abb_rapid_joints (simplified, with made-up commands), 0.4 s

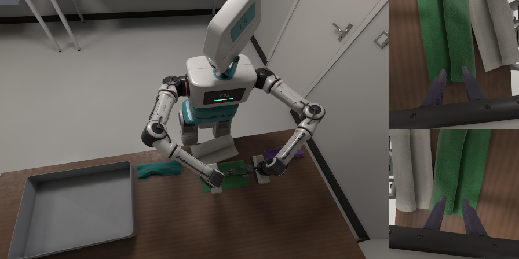R joints 103 23 -117 82 125 -73 -42, 454 -90 888, -27 17 -95, 96 0 -27, 37. L joints 99 26 -111 83 120 -77 -38, 449 91 888, -27 -16 -95, -96 -1 28, 37. Torso joints 346. Base. Camera 718 -305 1888, -49 15 -86, 19 98 6
T_ROB_R: MoveAbsJ [103.4,23.5,-117.3,82.1,125.1,-73.3,-41.9], v10, fine, tool0;
T_ROB_R: g_MoveTo 37.3;
T_ROB_L: MoveAbsJ [99.5,25.6,-111.1,83.2,119.8,-76.6,-38.2], v10, fine, tool0;
T_ROB_L: g_MoveTo 37.2;
Set_torso [345.6];
Set_base [0.0,0.0,0.0];

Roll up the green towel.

T_ROB_R: MoveAbsJ [111.3,27.3,-122.2,103.9,109.0,-59.2,-24.1], v300, fine, tool0;
T_ROB_R: g_MoveTo 43.3;
T_ROB_L: MoveAbsJ [105.7,30.4,-115.0,104.5,104.1,-64.5,-21.6], v300, fine, tool0;
T_ROB_L: g_MoveTo 43.2;
